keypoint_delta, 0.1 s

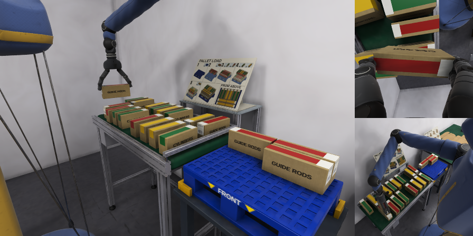R -414 167 1283, 1 100 1, -89 1 -45, 152, tips 0 -99 172, 15 98 173, -15 98 173. Base. Camera 372, -1 30 96, 100 2 0

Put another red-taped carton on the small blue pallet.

R550499452507502482493499515t500532510i500476509m500476509 B500500500
